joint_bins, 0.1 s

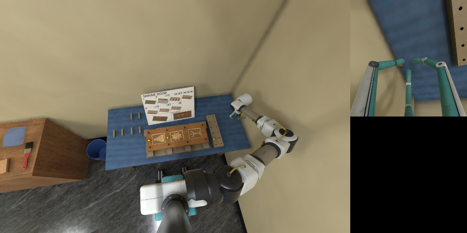R joints 62 69 -91 84 71 -64 -18, 507 -598 84, 2 -17 -99, 75 65 -10, 29, tips 0 -21 199, 18 10 200, -18 10 200. Torso joints 530. Base. Camera 35 -20 1233, 43 -5 -90, -13 -99 -1

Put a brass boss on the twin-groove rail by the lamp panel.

126 123 129 115 131 130 126 42 128 128 128 128 128 128 128 128 128 128 128 128 128
